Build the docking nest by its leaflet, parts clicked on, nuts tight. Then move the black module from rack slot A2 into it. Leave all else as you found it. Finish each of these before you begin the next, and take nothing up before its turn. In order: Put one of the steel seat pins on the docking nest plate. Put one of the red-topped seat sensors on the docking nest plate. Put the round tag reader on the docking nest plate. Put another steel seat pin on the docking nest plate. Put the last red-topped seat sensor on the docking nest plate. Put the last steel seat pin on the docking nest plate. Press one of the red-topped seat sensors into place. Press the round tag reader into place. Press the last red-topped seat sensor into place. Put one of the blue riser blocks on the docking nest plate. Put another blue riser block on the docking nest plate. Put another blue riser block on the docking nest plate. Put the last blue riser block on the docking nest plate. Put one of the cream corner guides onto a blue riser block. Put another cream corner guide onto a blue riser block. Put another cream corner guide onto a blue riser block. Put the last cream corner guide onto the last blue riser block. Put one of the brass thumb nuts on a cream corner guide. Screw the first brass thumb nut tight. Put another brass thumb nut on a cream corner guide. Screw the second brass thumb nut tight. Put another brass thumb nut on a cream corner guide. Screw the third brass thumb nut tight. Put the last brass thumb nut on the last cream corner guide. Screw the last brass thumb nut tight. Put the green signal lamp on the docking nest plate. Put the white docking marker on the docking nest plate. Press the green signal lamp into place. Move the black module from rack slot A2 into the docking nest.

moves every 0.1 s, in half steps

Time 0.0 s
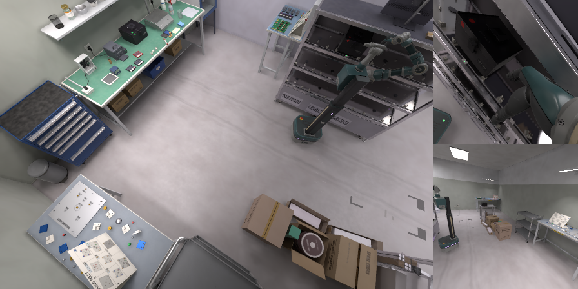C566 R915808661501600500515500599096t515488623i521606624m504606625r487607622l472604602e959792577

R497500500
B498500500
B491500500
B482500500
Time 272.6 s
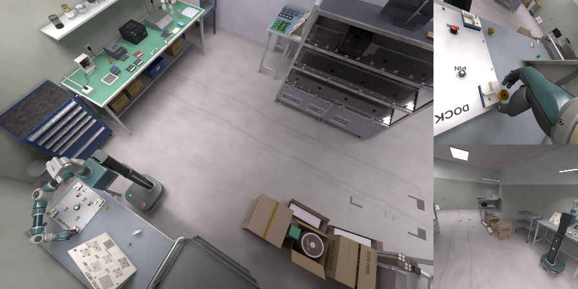C566 R201919227500600497597501526045t515517625i524577625m507576625r490539564l478539559e164863297

Rr500501501
R504500501r500501501
R511500502r500501501
R517500505
R522500512
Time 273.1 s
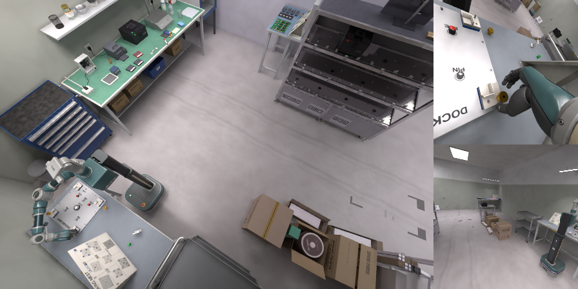C566 R203919228500600497597501526045t515517625i524577625m507576625r490540566l478539560e164863297

R522502517
R519502520
R518500519t502504500
R519500515t502507500
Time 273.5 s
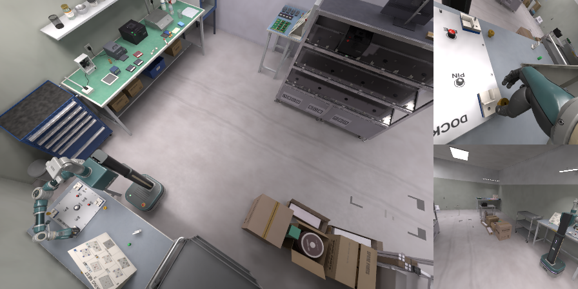C566 R205919231499600497597501526051t515510625i524577625m507576625r490540566l478539560e162864299

R522500509t502510499
R524500503t501511499
R525498499t499513499
R524498494t496512499
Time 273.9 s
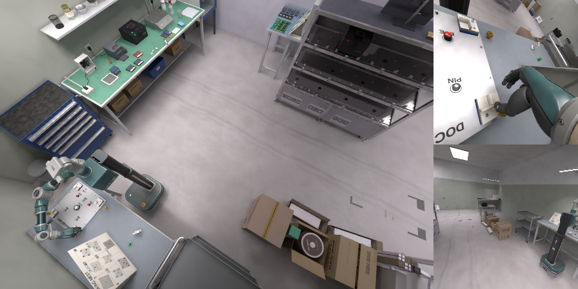C566 R209919232499600497597501525045t521517624i524577625m507576625r490540566l478539560e162864299

R521498489t494509499
R515500484t491506499
R510500482t491501499e513492482
R503500481t493497500
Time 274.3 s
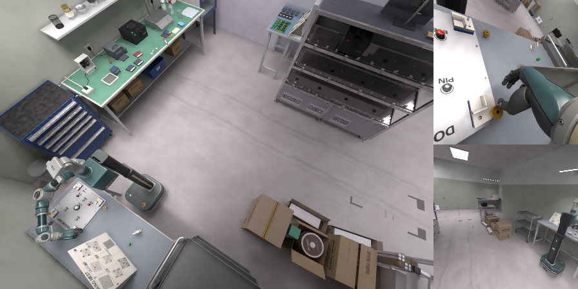C566 R212919229500600497597501526035t514526623i524577625m507576625r490540566l478539560e165864297

R498498482t495494501
R494500486t498493501
R491500489501500501500t499492501
R485500492t501491501
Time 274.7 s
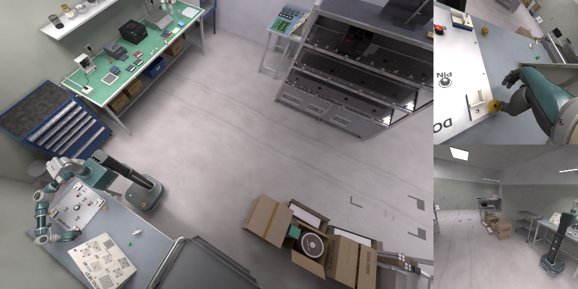C566 R210919226499600498597501526040t510521624i524577625m507576625r490540566l478539560e167863294

R486500495t503492501
R485500502t504492501
R485500505500500500500t505493501
R485500511t506495501
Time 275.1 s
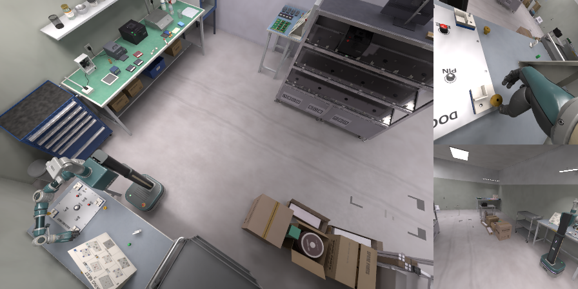C566 R206919226500600497596501526047t510515624i524577625m507576625r490540566l478539560e166863294

R489500515t507497500
R494498519t507499500
R501498520t507502500
R505498518t504504500
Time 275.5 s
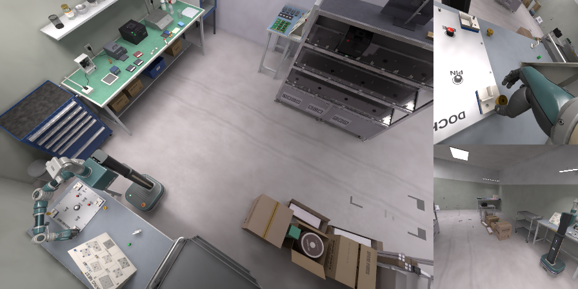C566 R205919229499600497597501526051t517511625i524577625m507576625r490540566l478539560e164863297

R509500516t502505500
R514500515501500499500t500507500
R516498512t499506500
R517498508t498507500
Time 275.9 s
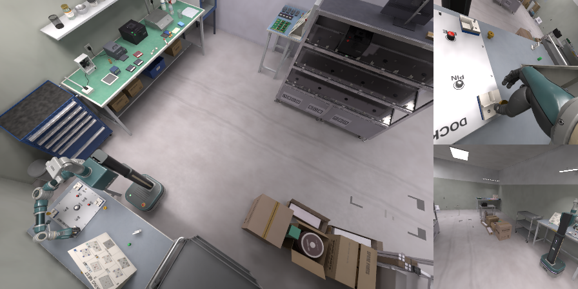C566 R206919232500600498597500526049t519513625i524577625m507576625r490540566l478539560e162864299

R521498503t497508499
R523500499t496509499
R522500493t494509499
R519498488t492507499
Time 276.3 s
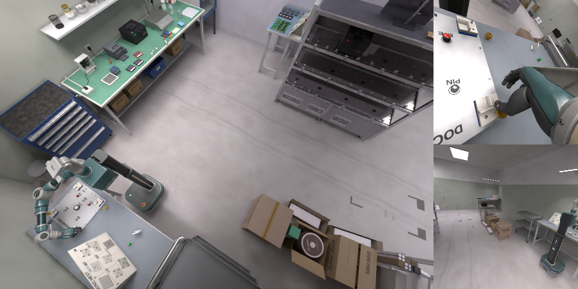C566 R210919232500600498597500525041t521521624i524577625m507576625r490540566l478539560e163864299

R516498482t491504499
R510500480t491500500
R502502480t493496500
R496502483t495494501
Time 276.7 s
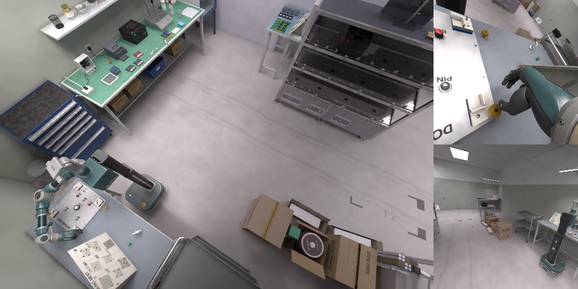C566 R211919228500600498597500526037t512524623i524577625m507576625r490540566l478539560e166864295

R494500486t498493501
R488498489501500501500t500492501
R485500492t501491501e507490490
R484500497t503491501
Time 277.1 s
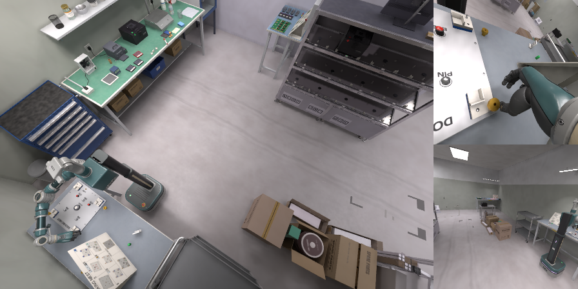C566 R209919225500600499597500526041t510520624i524577625m507576625r490540566l478539560e168863293

R483500501t504491501
R483500507t505493501
R485500511t506495500
R491500516t507498500
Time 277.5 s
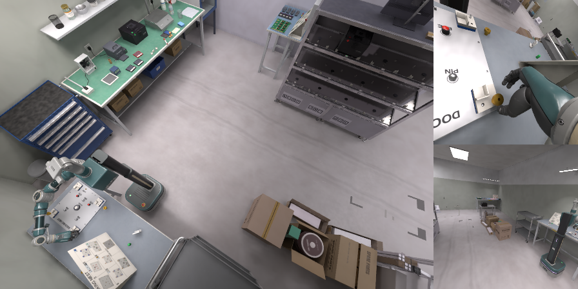C566 R206919226500600499597500526050t512512624i524577625m507576625r490540566l478539560e166863294

R494500519t507500500
R500498518t505503500
R505498518t504505500
R509498516t502506500
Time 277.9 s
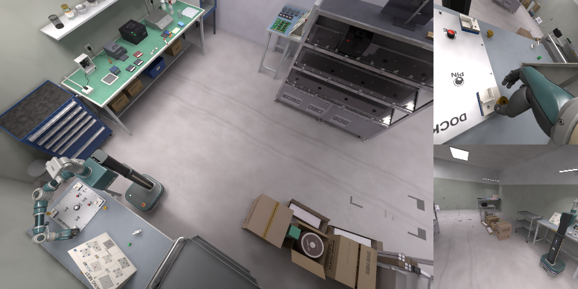C566 R205919230500600499597500526050t518512625i524577625m507576625r490540566l478539560e164863298

R514500515t500506500
R518500510t499507500
R520498507t498508499
R521498503t497509499
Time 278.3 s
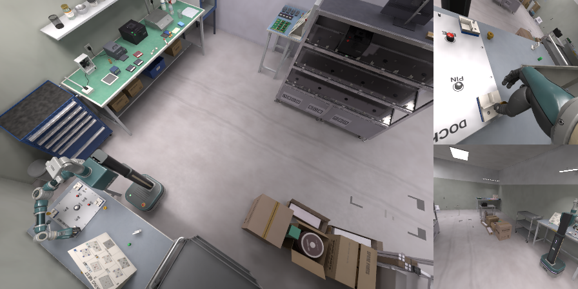C566 R207919232500600499597501526048t520513625i524577625m507576625r490540566l478539560e163864299

R523498499t495509499
R522498490
R521498486t493506499
R515500481t491502500
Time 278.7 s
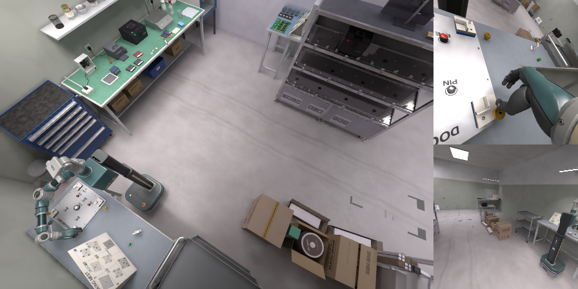C566 R211919231500600499597500526038t520523624i524577625m507576625r490540566l478539560e164864297

R506500481t491498500
R500500482t493496500
R496500483500500500500t495493500
R492500485t497492501
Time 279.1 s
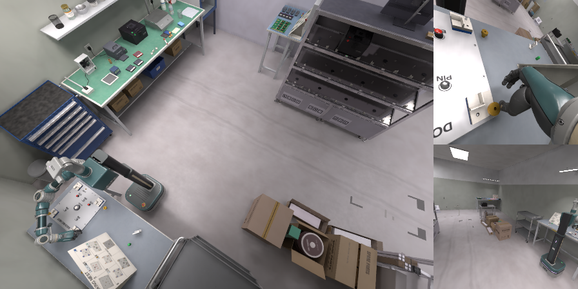C566 R211919227500600499597500526039t510523623i524577625m507576625r490540566l478539560e167864294

R491500489t500492501
R487500494t502492501
R484500497t503492501
R487500499t504492501
